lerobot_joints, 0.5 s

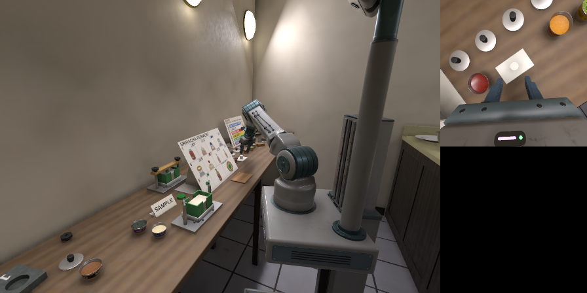R joints 60 63 -35 61 51 52 -53, 269 -704 73, 22 -26 -94, -76 -65 0, 48. Torso joints 564. Base. Camera 226 736 516, 15 -95 -27, -99 -15 -1
{"j1.pos": 59.9, "j2.pos": 62.7, "j3.pos": -34.8, "j4.pos": 61.2, "j5.pos": 51.4, "j6.pos": 52.1, "j7.pos": -53.4, "grip.pos": 43, "t1.pos": 564.0, "forward.pos": 0.0, "left.pos": 0.0, "turn_left.pos": 0.0}

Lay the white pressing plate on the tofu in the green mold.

{"j1.pos": 62.2, "j2.pos": 70.8, "j3.pos": -34.4, "j4.pos": 49.1, "j5.pos": 51.0, "j6.pos": 53.8, "j7.pos": -48.3, "grip.pos": 43, "t1.pos": 564.1, "forward.pos": 0.0, "left.pos": 0.0, "turn_left.pos": 0.0}
